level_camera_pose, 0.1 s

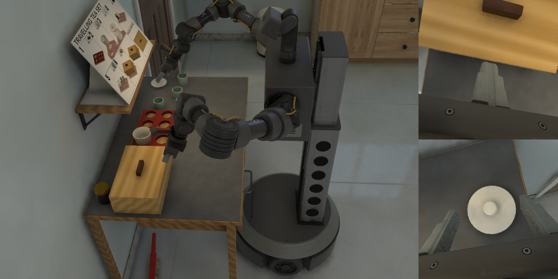R -335 1264 1874, -61 79 6, 10 0 100, 84. L -235 1149 1140, -42 90 4, 10 0 99, 0. Base. Camera 2083, -4 68 73, 100 6 0
R416816718439579506510500600084 L441787535458590504510500599000 B500500500

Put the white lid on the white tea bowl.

R415820719439579506510500600080 L441787535458590504510500599004
